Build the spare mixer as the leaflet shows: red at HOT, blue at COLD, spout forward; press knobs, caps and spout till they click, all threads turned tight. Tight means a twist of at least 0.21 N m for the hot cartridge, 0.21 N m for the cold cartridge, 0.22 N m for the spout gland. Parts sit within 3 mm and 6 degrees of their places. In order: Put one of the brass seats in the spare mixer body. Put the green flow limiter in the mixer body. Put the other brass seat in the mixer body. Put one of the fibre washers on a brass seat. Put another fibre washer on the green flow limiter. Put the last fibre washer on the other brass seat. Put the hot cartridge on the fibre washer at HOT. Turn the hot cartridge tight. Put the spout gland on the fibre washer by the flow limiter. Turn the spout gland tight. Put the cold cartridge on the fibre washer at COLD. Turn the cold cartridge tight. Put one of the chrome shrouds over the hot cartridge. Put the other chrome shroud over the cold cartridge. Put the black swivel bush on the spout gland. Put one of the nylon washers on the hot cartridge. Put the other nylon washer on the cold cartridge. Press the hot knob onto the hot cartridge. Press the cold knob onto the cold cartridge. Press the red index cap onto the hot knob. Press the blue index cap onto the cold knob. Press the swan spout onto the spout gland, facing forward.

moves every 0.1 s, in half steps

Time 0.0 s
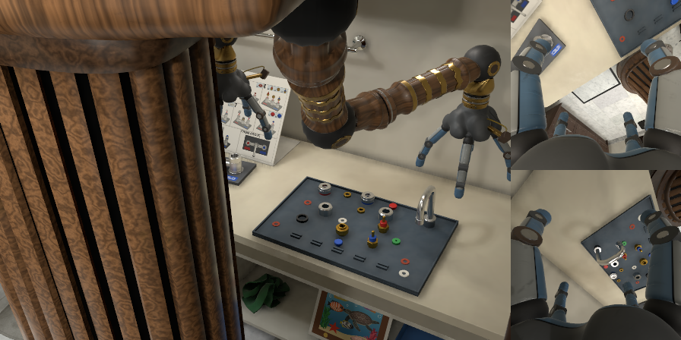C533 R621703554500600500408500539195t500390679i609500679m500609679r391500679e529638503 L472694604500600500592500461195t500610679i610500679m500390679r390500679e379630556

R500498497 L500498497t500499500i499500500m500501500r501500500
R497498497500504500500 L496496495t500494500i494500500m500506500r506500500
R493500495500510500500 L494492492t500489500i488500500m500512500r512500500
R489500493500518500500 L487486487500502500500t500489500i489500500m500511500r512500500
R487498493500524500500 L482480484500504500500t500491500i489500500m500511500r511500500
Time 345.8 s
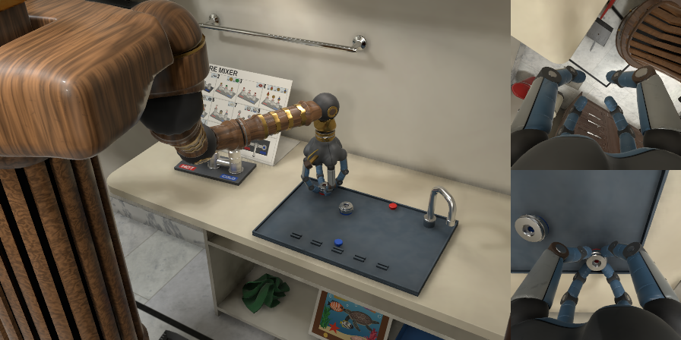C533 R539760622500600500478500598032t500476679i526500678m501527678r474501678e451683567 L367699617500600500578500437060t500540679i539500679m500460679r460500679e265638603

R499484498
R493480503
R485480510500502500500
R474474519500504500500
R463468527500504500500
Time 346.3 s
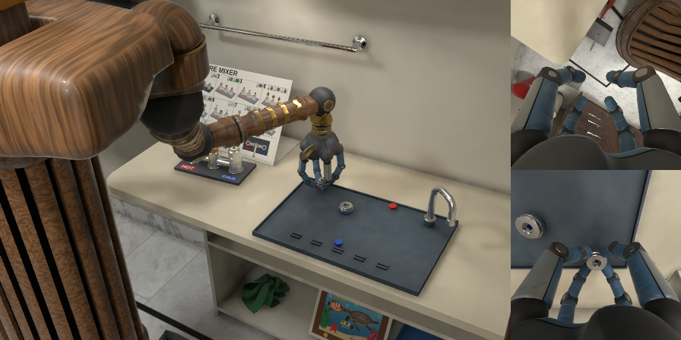C533 R536755625500600500480500598032t500476679i526500678m501527678r474501678e448682568 L367699617500600500578500437060t500540679i539500679m500460679r460500679e265638603

R451464538500504500500e471474516
R440460546500506500500
R430454554500508500500
R426454558500508500500
R423454560500508500500e465462521
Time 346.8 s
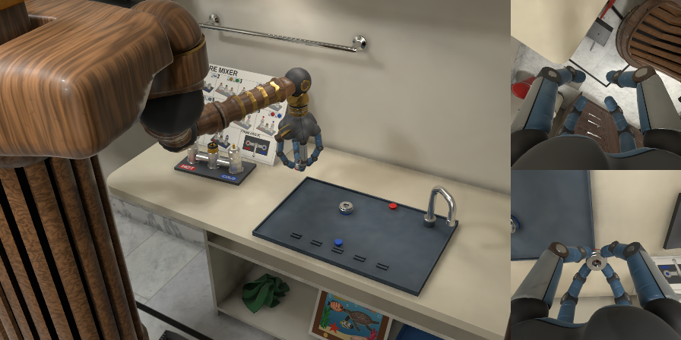C533 R519744638501600500486500599032t500476679i526500678m501527678r474501678e438675572 L367699617500600500578500437060t500540679i539500679m500460679r460500679e265638603

R423454557498508501500e468458521
R420456557500506503500e469462515
R416462555501506502500e467464514
R414464552500508500500e465464511
R408466549500508500500
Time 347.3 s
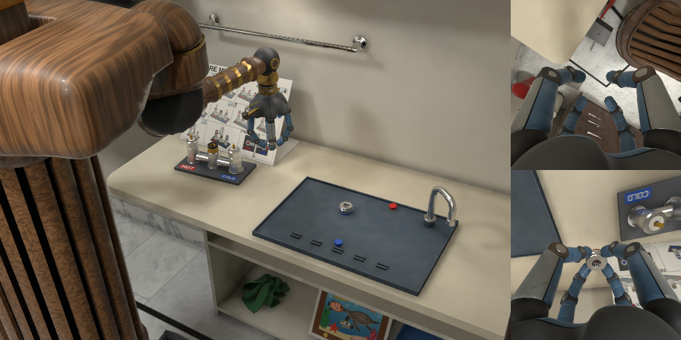C533 R496733654500600500493500600032t500476679i526500678m501527678r474501678e427665575 L367699617500600500578500437060t500540679i539500679m500460679r460500679e265638603

R407472544501508502500
R406478543501506502500i466501479m498465478r533498479
R403482540501506502500e470472504
R401486537501508502500e468470502
R397490532501508502500e470474501
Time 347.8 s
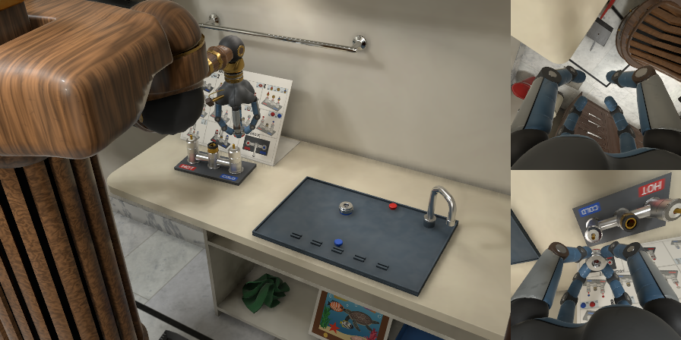C533 R469728667500600500501500600032t500476679i526501678m500527678r474500678e417658576 L367699617500600500578500437060t500540679i539500679m500460679r460500679e265638603

R397494529500508500500e473478499
R396496528500508500500e479480499
R399498525501506502500e483480501
R405500523501506502500e487480503
R417500521501506502500e494480505
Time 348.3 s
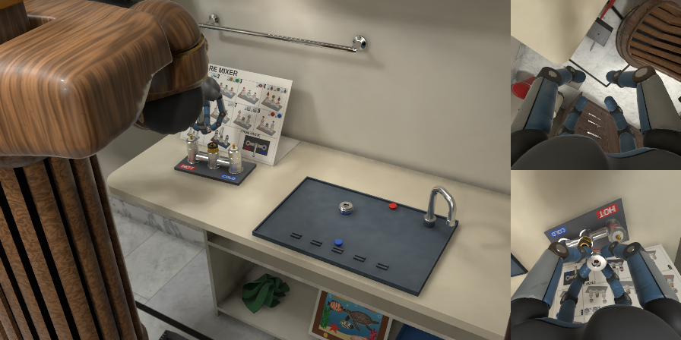C533 R441728675500600499508501600032t500476679i526501678m500527678r474500678e410653575 L367699617500600500578500437060t500540679i539500679m500460679r460500679e265638604

R436502516501504502500e502482509
R454504509501504502500
R474506503
R490508500
R499506498
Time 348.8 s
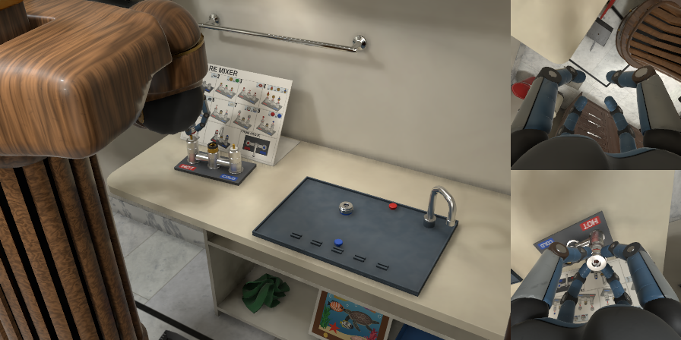C533 R430730678500600499511501599032t500476679i526501678m500527678r474500678e410651576 L367699617500600500578500437060t500540679i539500679m500460679r460500679e265638604

hold
R502498496
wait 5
R502496496
hold
hold
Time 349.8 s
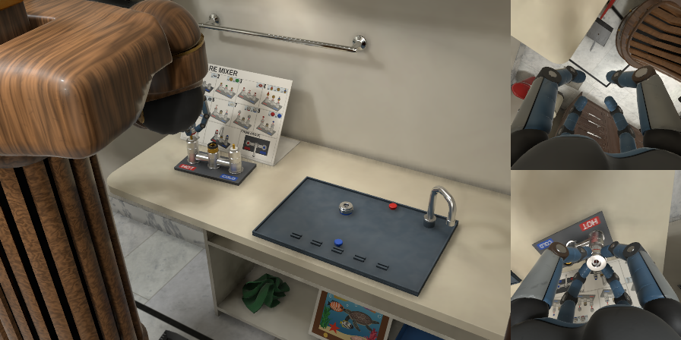C533 R430730678500600500511500599032t500476679i526501678m500527678r474500678e409651575 L367699617500600500578500437060t500540679i539500679m500460679r460500679e265638604

hold
R500506497
R500514497
R500520497
R502518496
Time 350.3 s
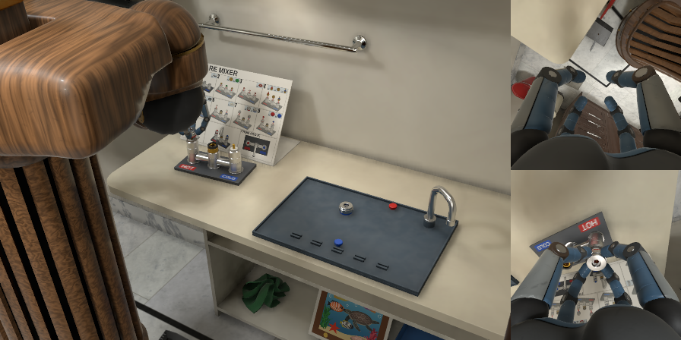C533 R430734678500600500511500599032t500476679i526501678m500527678r474500678e411652575 L367699617500600500578500437060t500540679i539500679m500460679r460500679e265638604

R502514496
R502508496
R502504496
R502500496502500499500t500524486i466500478m500465478
hold
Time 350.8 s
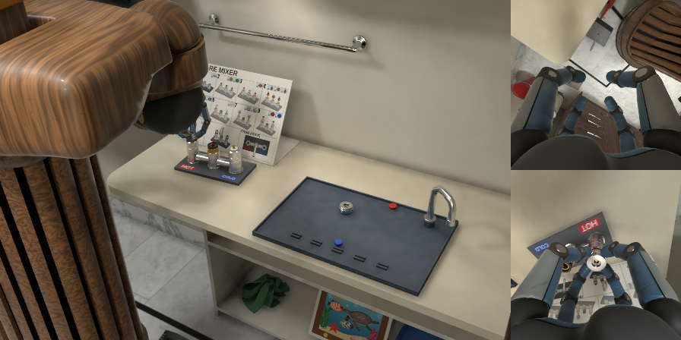C533 R430736678500600500511500599032t500476679i526500678m500527678r474500678e411654575 L367699617500600500578500437060t500540679i539500679m500460679r460500679e265638604

hold
R502504496
R502510496
R502516496
R502522496
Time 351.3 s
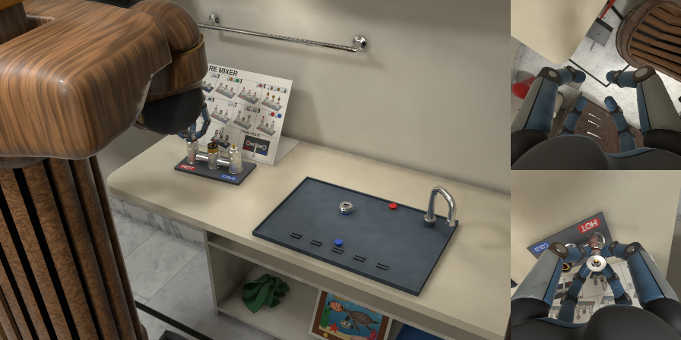C533 R430737678500600501511499599032t500476679i526500678m500527678r474500678e412654575 L367699616500600500578500437060t500540679i539500679m500460679r460500679e265638604

R502522496
R502522496
R502514496
R502506496t500525485i467500479m500466479r533500479
R502498496
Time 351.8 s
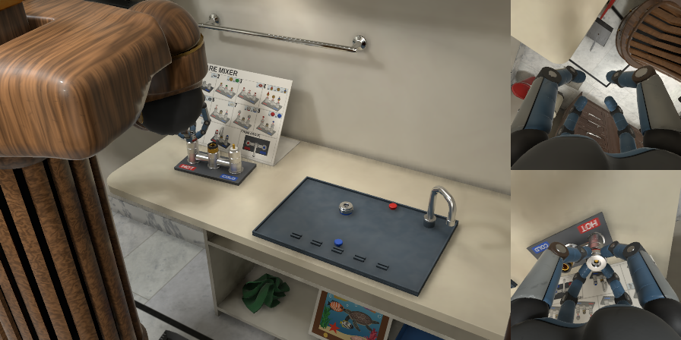C533 R430737678500600500511500599032t500476678i526500678m500527678r474500678e412654576 L367699617500600500578500437060t500540679i539500679m500460679r460500679e265638604

R502492496
R502490496
R502488496
hold
hold
R502494496t500513494i482500491m500481491r518499491
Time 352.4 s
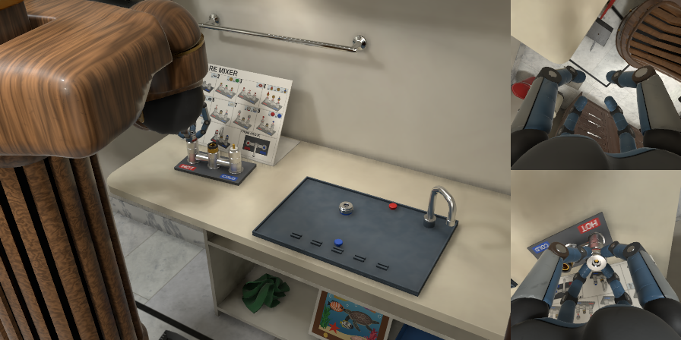C533 R430737678500600500511500599032t500476679i526500678m501527678r474501678e411654575 L367699617500600500578500437060t500540679i539500679m500460679r460500679e265638604

R502496496t500501500i499500500m500499500r501500500
R502498496t500499500i501500500m500501500r499500500
Rt500499499i501500499m500501499r499500499
Rt500498499i501500499m500501499r499500499
Rt500498499i502500499m500502499r498500499
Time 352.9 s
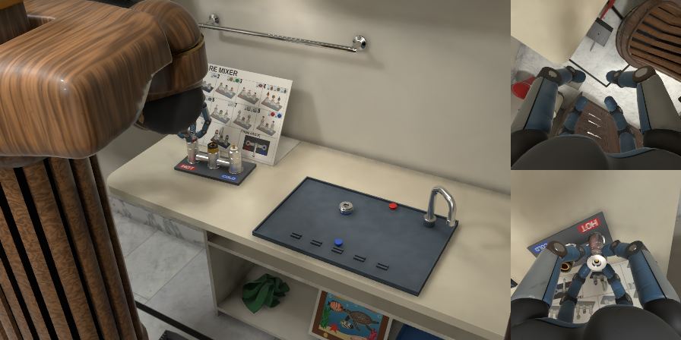C533 R430737678500600500511500599038t500473679i529500678m501530678r472501678e411654575 L367699617500600500578500437060t500540679i539500679m500460679r460500679e265638604

Rt500490500i508500500m500509500r491500500
Rt500490500i511500500
Ri507500501m499506501r493499501
Rm499501501
R500494497
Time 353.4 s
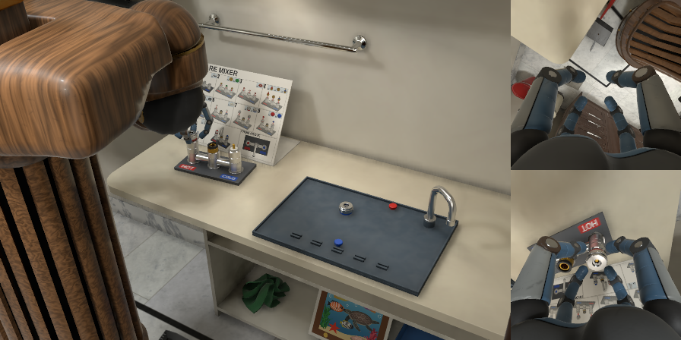C533 R430737678500600500511500599056t500462678i539500679m500538679r463500679e411654575 L367699617500600500578500437060t500540679i539500679m500460679r460500679e265638604

R500480497500502500500i499500500
R503462495500504500500
R519452485500506500500e486482501
R537454473500508500500
R558474458500508500500
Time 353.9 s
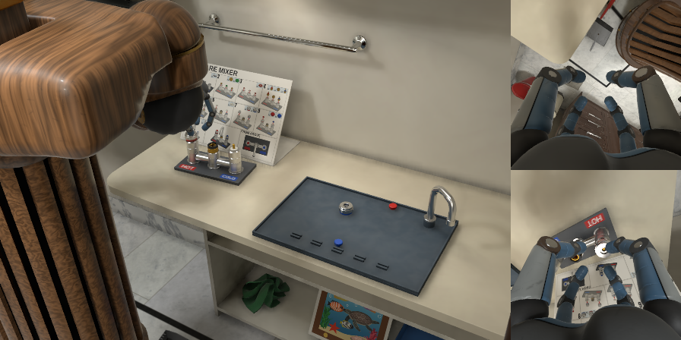C533 R435727675500600501516499599056t500462678i538500679m500538679r463500679e407652574 L367699617500600500578500437060t500540679i539500679m500460679r460500679e265638604

R580496443500508500500
R590508437497510500500e501530486
R593510437497510500500e508526491
R590512437497510500500e512528490
R589512438499510498500e516528492
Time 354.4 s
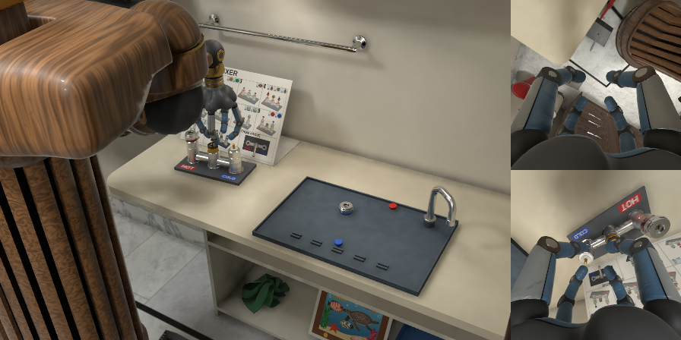C533 R459729658500600501524499597056t500462678i538500679m500538679r463500679e405661568 L367699617500600500578500437060t500540679i539500679m500460679r460500679e265638604

R589514438499508498500e519526495
R589514438499508498500e523528497
R590516437497510500500e527526499
R589514438497510500500e530522502
R589516438500510500500e532522502
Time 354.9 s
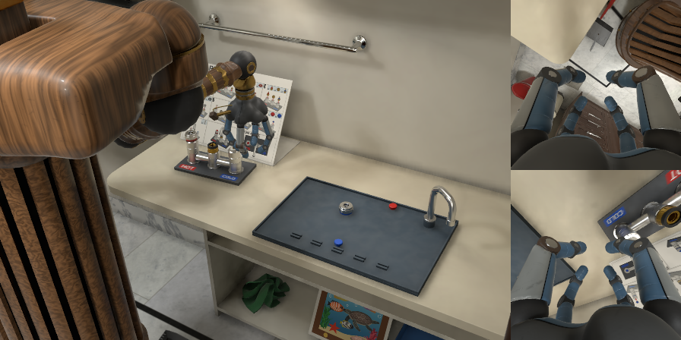C533 R483733642500600500533500595056t500462678i538500679m500538679r463500679e411668567 L367699617500600500578500437060t500540679i539500679m500460679r460500679e265638604

R587516439500510500500e534522501
R589514438499510498500e537520504
R589516438499510498500e541520506
R587516439500510500500e543520506
R589516438500508500500e548518505
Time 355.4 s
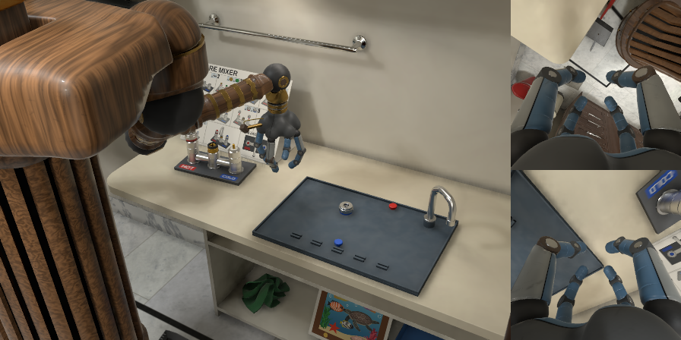C533 R507738626500600500541500591056t500462678i538500679m500538679r463500679e420674567 L367699617500600500578500437060t500540679i539500679m500460679r460500679e265638603

R589516438499508498500e549516507
R589516438499510498500e552514507
R587516439500510500500e556514506
R589516441500510500500e559512506
R589516438500510500500e559512506
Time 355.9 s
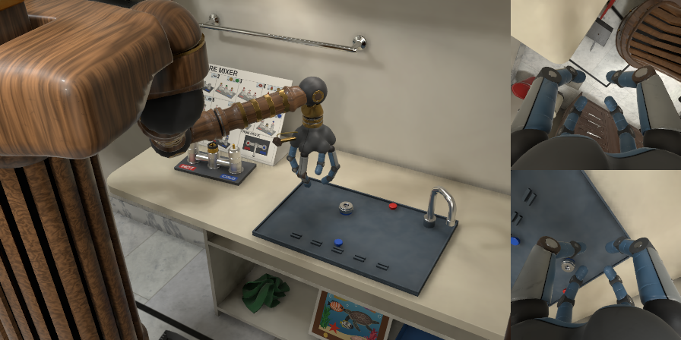C533 R532743610499600500549500587056t500462678i538500679m500538679r463500679e435678569 L367699617500600500578500437060t500540679i539500679m500460679r460500679e265638603

R587518439502508499500e561510505
R581516444500508497500
R571516450499508498500
R555514460500506500500
R540512470502504499500
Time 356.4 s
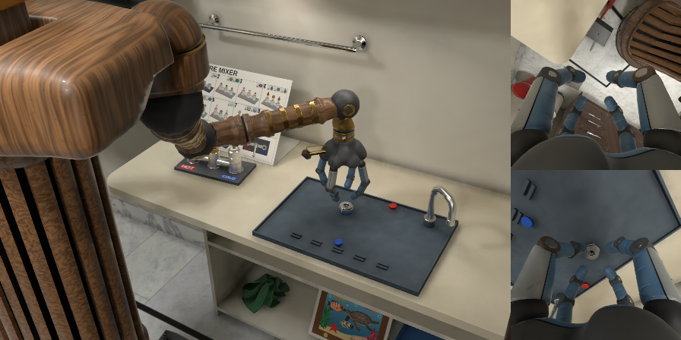C533 R551747597499600500555500584056t500462678i538500679m500538679r463500679e450681569 L367699617500600500578500437060t500540679i539500679m500460679r460500679e265638603

R522510482
R509510492500502500500
R505506496500502500500
R502504496
hold
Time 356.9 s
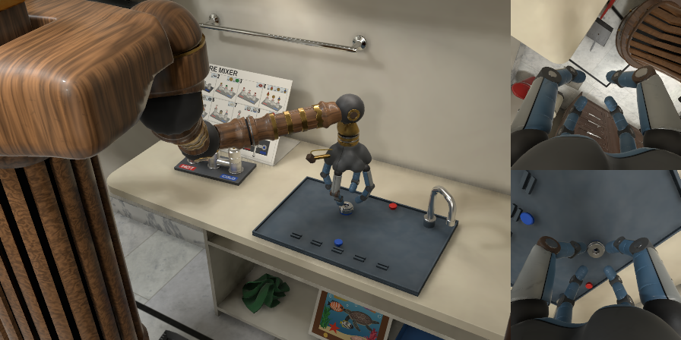C533 R553749595500600500556500583056t500462678i538500679m500538679r463500679e453682568 L367699617500600500578500437060t500540679i539500679m500460679r460500679e265638603

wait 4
R500500500
hold
hold
hold
R500510497
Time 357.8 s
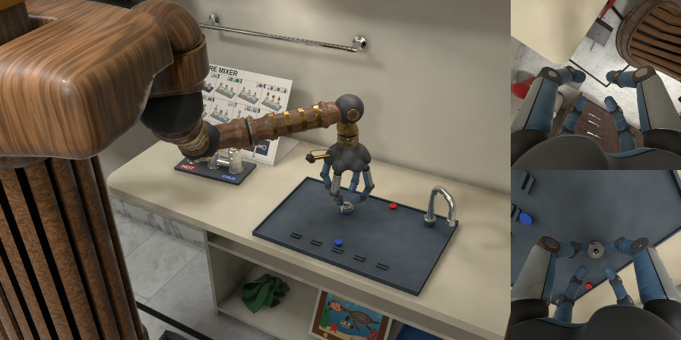C533 R553749596500600500556500583056t500462678i538500679m500538679r463500679e452682568 L367699617500600500578500437060t500540679i539500679m500460679r460500679e265638603

R500520497e499502498
R500528497e500504497
R499530498e501506494
R500530497
R500526497
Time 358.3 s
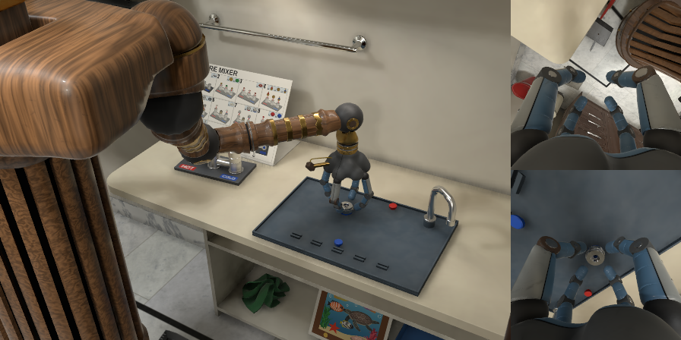C533 R553757596500600500556500583056t500462678i538500679m500538679r463500679e453684567 L367699617500600500578500437060t500540679i539500679m500460679r460500679e265638603

R500518497
R499510498
R500506497
hold
hold
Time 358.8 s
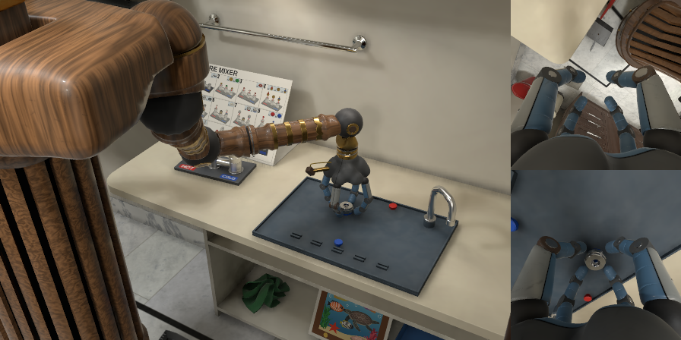C533 R553760596500600500556500583056t500462678i538500679m500538679r463500679e453685566 L367699617500600500578500437060t500540679i539500679m500460679r460500679e265638603

hold
Rt500504500i495500500m500494499r505500500
hold
Rt500504501i495500500m500494500r505500500
Rt500504500i495500500m500495500r505500500
Rt500505500i495500500m500495500r505500500
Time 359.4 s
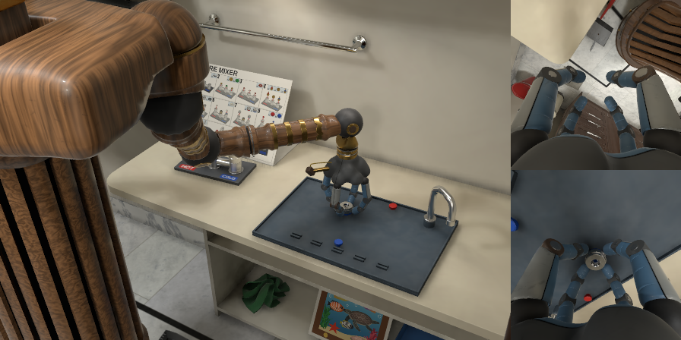C533 R553760596500600500556500583043t500468679i531500679m500530679r469500679e453685566 L367699617500600500578500437060t500540679i539500679m500460679r460500679e265638603

Rt500505500i495500500m500495500r505500500
Rt500505500i495500500m500500499r500500499
Rt500501499i498500499m500498499r503500499
Rt500509495i486500493m500484493r516500493
Rt500516491i476500486m500473486r527500486
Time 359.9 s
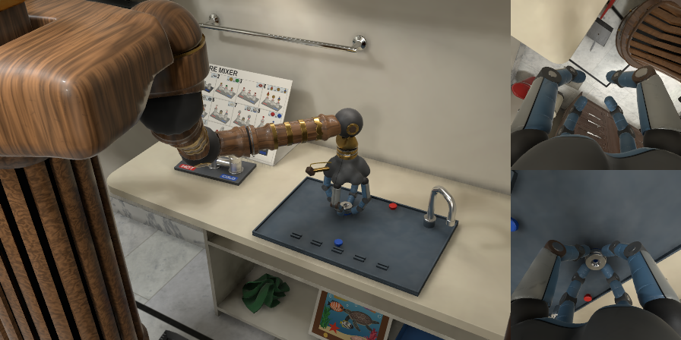C533 R552760596500600500556500583037t500472678i528500679m500528679r471499679e453685566 L367699617500600500578500437060t500540679i539500679m500460679r460500679e265638603

Rt500517491i475500486m500474486r527501486
hold
hold
R499492498
R497486500i477499488
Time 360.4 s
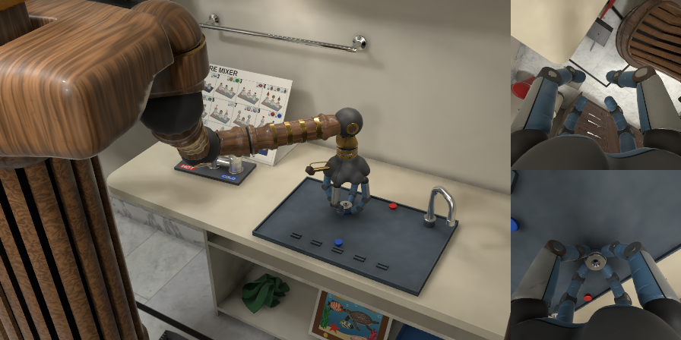C533 R552759596500600500556500583035t500472678i527501678m500527678r472499679e453685566 L367699617500600500578500437060t500540679i539500679m500460679r460500679e265638603

R492482506
R483482511
R471480521t500517491i475499486m500474485r528502484
R457478530t500519490i472499484m500471483r531502482e468486508
R443474541500498500500t500522488i469499481m500468480r534502479e456482510
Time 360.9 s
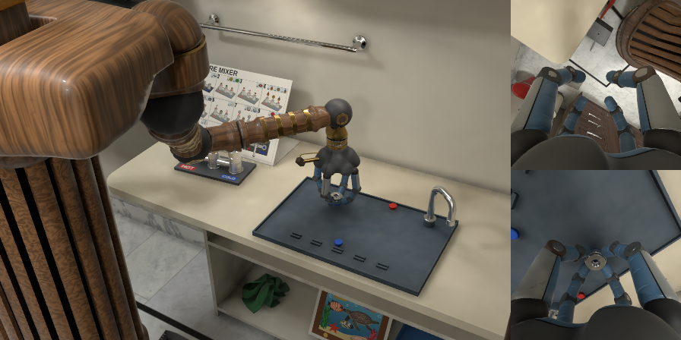C533 R544754602500600500556500583035t500472678i527501678m500527678r472499679e447683567 L367699617500600500578500437060t500540679i539500679m500460679r460500679e265638603

R432472550t500523487i467499480m500466479r535502478e451482509
R423470555e448482506
R417468560i468498480e445478506
R414468562e448474506
R414470562e450474505
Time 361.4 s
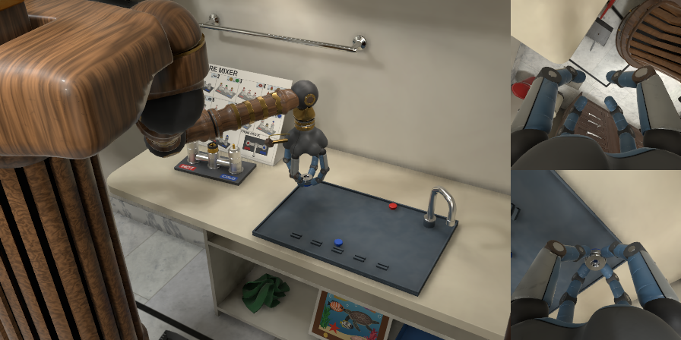C533 R522746618500600500555500583035t500473678i526501678m499527678r472499678e432678568 L367699617500600500578500437060t500540679i539500679m500460679r460500679e265638603

R414470562500498500500e454474507
R415470561e457474507
R415470561e461470506
R414470562501498502500e464468506
R414468562e468468508
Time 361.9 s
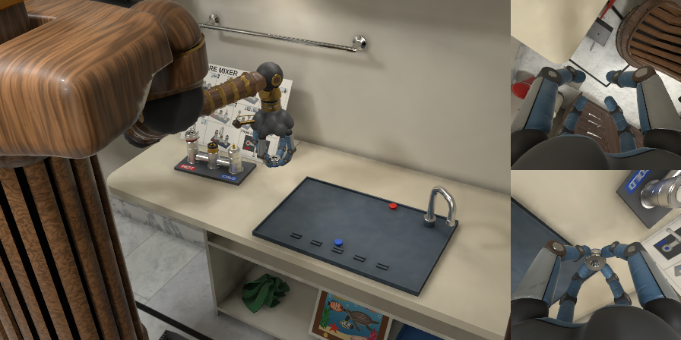C533 R498738636501600500554500584034t500473678i526501678m499527678r472499678e418670569 L367699617500600500578500437060t500540679i539500679m500460679r460500679e265638603

R414470562i468497480m502467479r535503478e471470508
R414470562e475468510
R415470561501498502500e479468509
R422474556e485470510
R431478548e488472510
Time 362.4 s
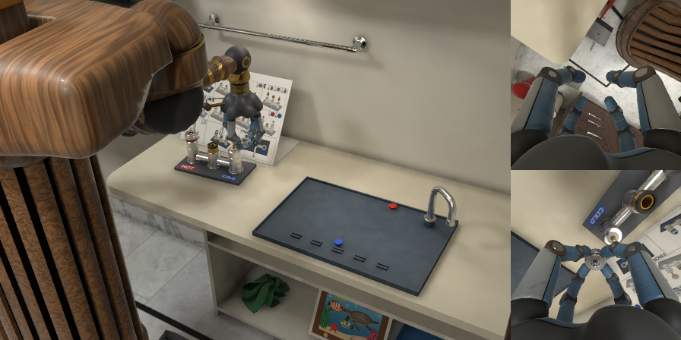C533 R475731653500600500554500584035t500473678i526501678m499527678r472499678e411662571 L367699617500600500578500437060t500540679i539500679m500460679r460500679e265638603

R446484538e493476511
R460490527
R477498513500498500500
R489504506
R498504501501500502500
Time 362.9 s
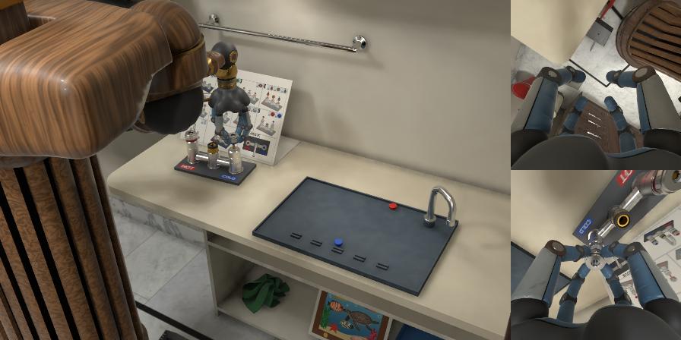C533 R467730659500600500553500585035t500473678i526501678m499527678r472499678e409659572 L367699617500600500578500437060t500540679i539500679m500460679r460500679e265638604

Rm501467480r535504478
R502498496
hold
hold
hold
R500508497
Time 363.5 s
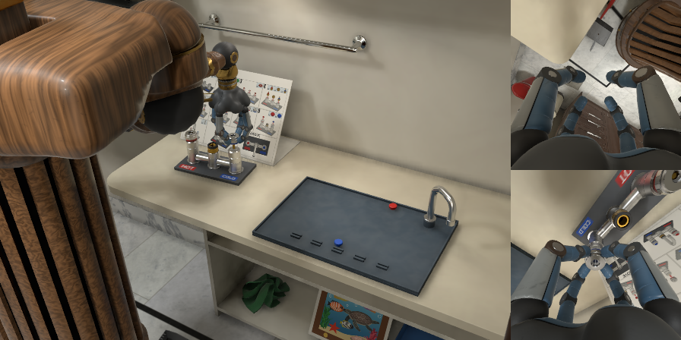C533 R467731659500600500553500585035t500473678i526501678m499527678r472500678e409659572 L367699617500600500578500437060t500540679i539500679m500460679r460500679e265638603

R499516498
R500520497
R500518497
R500514497t499523487i469497481m502467480
R500508497
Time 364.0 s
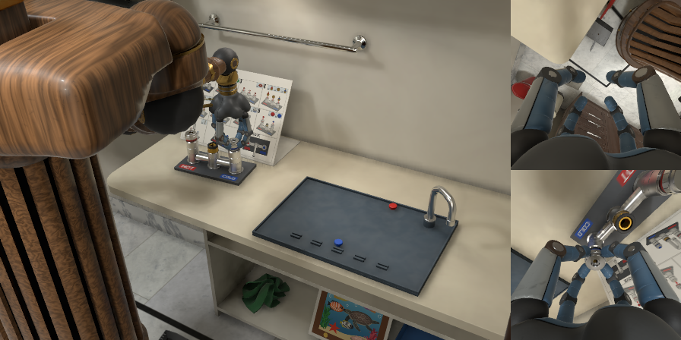C533 R467736659500600500553500585035t500473678i526500678m500527678r472500678e410661571 L367699617500600500578500437060t500540679i539500679m500460679r460500679e265638604

R502504496
hold
hold
hold
R500506497
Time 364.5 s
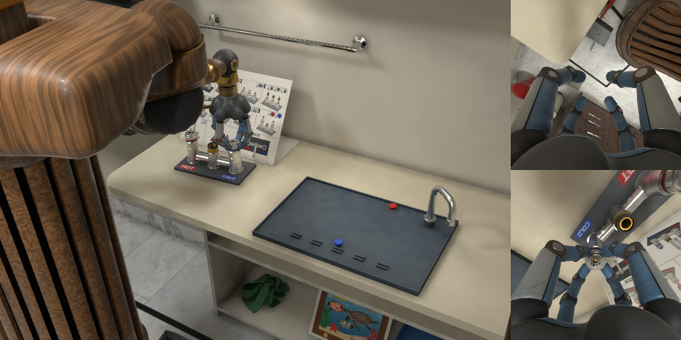C533 R467736659500600500553500585035t500473678i526500678m500527678r472500678e410662571 L367699617500600500578500437060t500540679i539500679m500460679r460500679e265638604

R500512497
R500518497
R502522499
R502524499i467500479m500466479r534500479
hold
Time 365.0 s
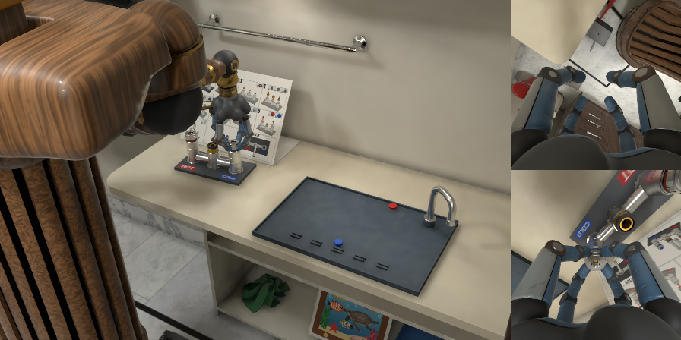C533 R467737659500600500553500585034t500473678i526500677m500527678r472500678e411662571 L367699616500600500578500437060t500540679i539500679m500460679r460500679e265638604

R500516497
R500506497
R500500497
R500494497
R500492497e498490504
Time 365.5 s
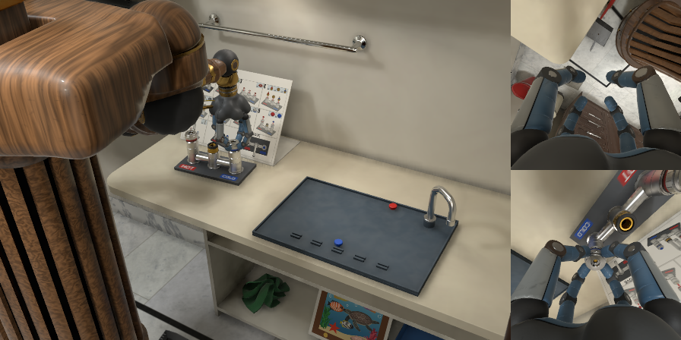C533 R467737659500600500553500585034t500473678i526501678m499527678r472499678e411662571 L367699617500600500578500437060t500540679i539500679m500460679r460500679e265638604

R500490497
hold
hold
R500496497t500512494i483500491m500482491r519501491
R500498497t500500499i499500500m500499500r501500500
R500500497t500499500i501500500m500501500r499500500
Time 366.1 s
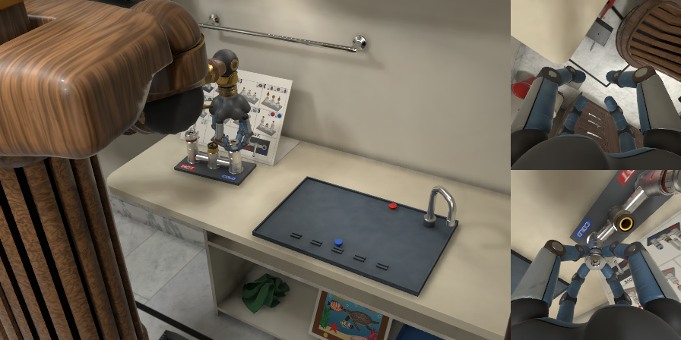C533 R467736659500600500553500585038t500471678i528501678m499528679r470499679e410661571 L367699617500600500578500437060t500540679i539500679m500460679r460500679e265638604

Rt500499500i501500500m500501500r499500500
Rt500499500i501500499m500501499r499500499
Rt500498499i502500499m500502499r498500499
Rt500492500i509499500m501508500r493501500
Rm501508501r492501500
Rt500495501r495501500
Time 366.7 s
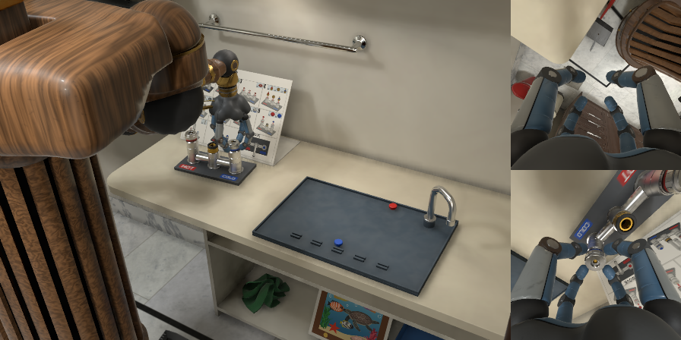C533 R467737659500600500553500585052t500464678i535500678m500535678r464500679e410661571 L367699617500600500578500437060t500540679i539500679m500460679r460500679e265638604

hold
R502494496
R502478496
R502464499
R500464497
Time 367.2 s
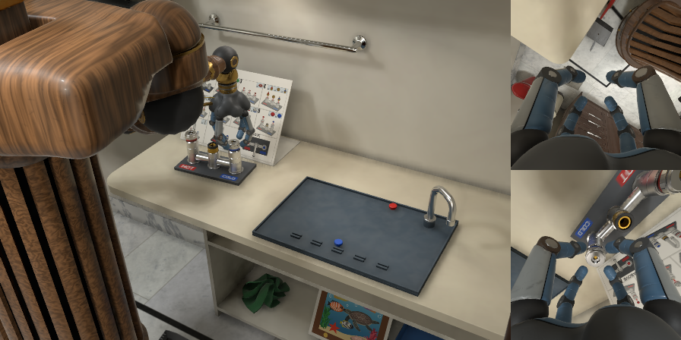C533 R467733659500600500553500585056t500462679i538500678m500537679r462500678e409660571 L367699617500600500578500437060t500540679i539500679m500460679r460500679e265638604

R500476497
R500486497
R503492497
hold
R500498497
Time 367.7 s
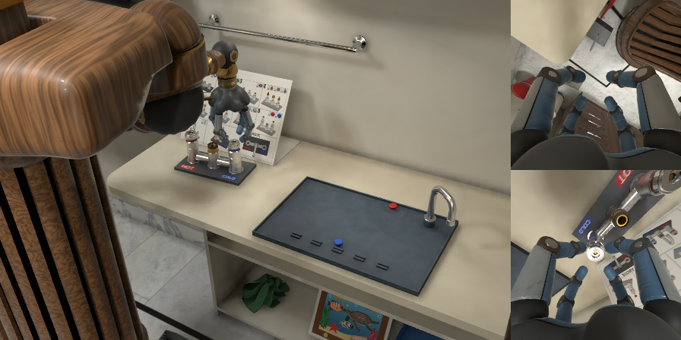C533 R467729659500600500553500585056t500462679i538500678m500537679r462500678e409659572 L367699617500600500578500437060t500540679i539500679m500460679r460500679e265638604

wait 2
Ri501500501m500501500r499500501
Rt500490504i516500505m500511503r484500505
Rt500470506i553500506m500534506r450500506
Rt500445503i584500492m500553503r420500494
Rt500442497i584500477m500556497r423500482
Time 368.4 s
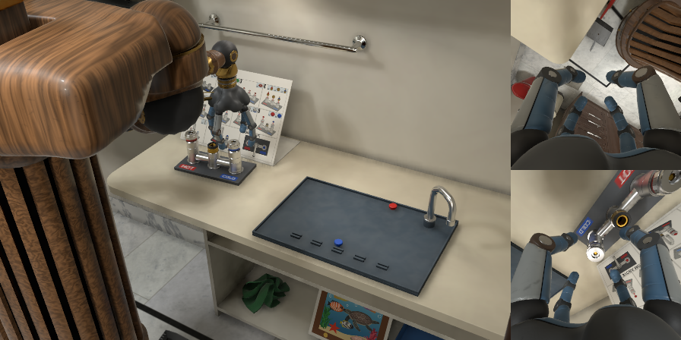C533 R467729659500600500553500585119t500430685i588500685m500569685r414500685e409659572 L367699617500600500578500437060t500540679i539500679m500460679r460500679e265638604

Rt500461494i555500475m500541494r449500480
Rr477500487
Rt500494498i511500491r484500488
Rr488500491
Rt500499500
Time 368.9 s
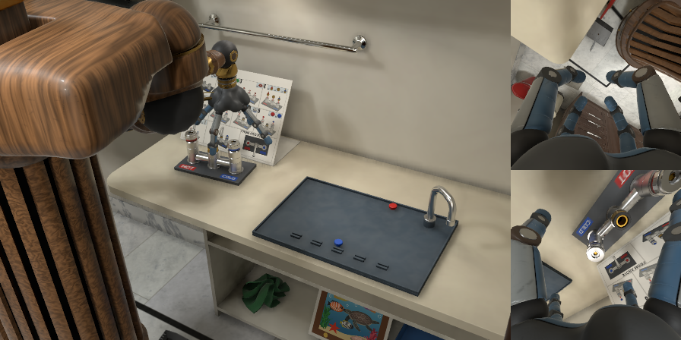C533 R467729659500600500553500585195t500390679i645500659m500609679r358500661e409659572 L367699617500600500578500437060t500540679i539500679m500460679r460500679e265638604

R505498496t500509500m500497500
R518500488500494500500t500513500m500491500
R536504478500488500500t500511500m500489500
R559508468500482500500t500508499m500490499e523514502
R575512459500476500500t500505499m500490499e528518503
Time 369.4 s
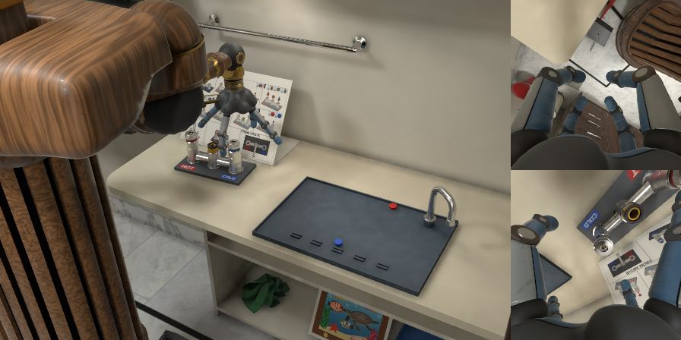C533 R474730655500600500546500589174t500404679i646500658m500598679r354500658e411661572 L367699617500600500578500437060t500540679i539500679m500460679r460500679e265638604

R586514453500470500500t500504500m500489500e538526503
R593516450500468500500t500505500m500488500e545530502
R596516447500468500500t500507500m500488500e548530502
R596514447500470500500t500508500m500488500e551528502
R596514447500470500500t500508500m500488500e555528501
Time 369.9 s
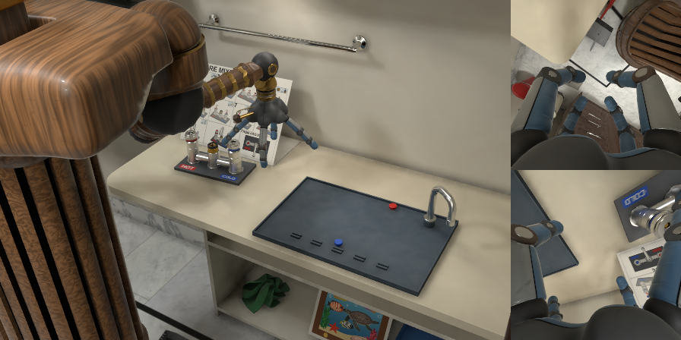C533 R500735642500600500517500599146t500414679i646500658m500580679r354500658e423669572 L367699617500600500578500437060t500540679i539500679m500460679r460500679e265638603

R596514447499468498500t500507500m500488500e560526501
R596516447499468498500t500508500m500488500e561526499
R596516450500470500500t500508500m500488500e564524500
R598516449502470499500t500509500m500488500e566522498
R596516447502468499500t500508500m500488500e567520497
